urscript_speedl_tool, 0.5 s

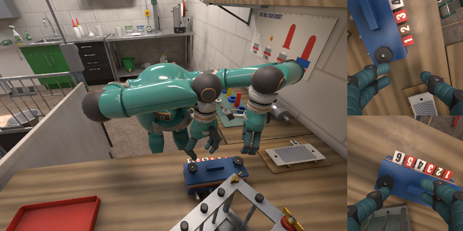R 73 409 342, 2 100 0, 86 -2 51, 46, tips 0 -32 145, 12 31 146, -12 31 146. L 229 412 376, -1 100 0, 23 0 97, 46, tips 0 32 146, 12 -31 147, -12 -31 147. Base. Camera 552, -3 60 80, 100 5 0

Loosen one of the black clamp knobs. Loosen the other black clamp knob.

speedl(in_tool([0.000, 0.000, 0.000, 0.00, 0.00, 0.00]), a=5) # right
rq_move(163) # right
set_thumb([0.000, 0.000, 0.000]) # right
set_index([0.000, 0.000, 0.000]) # right
set_middle([0.000, 0.000, 0.000]) # right
speedl(in_tool([0.000, 0.000, 0.000, 0.00, 0.00, 0.00]), a=5) # left
rq_move(162) # left
set_thumb([0.000, 0.000, 0.000]) # left
set_index([0.000, 0.000, 0.000]) # left
set_middle([0.000, 0.000, 0.000]) # left
set_base([0.011, 0.011, -0.062])
